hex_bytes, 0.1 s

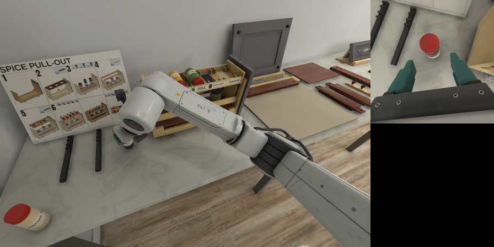R -191 392 329, -44 80 40, 67 0 74, 68. Base. Head -20 46. Camera 503, 0 72 69, 100 0 0

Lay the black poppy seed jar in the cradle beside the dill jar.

7FF802831800800800462800800800800800
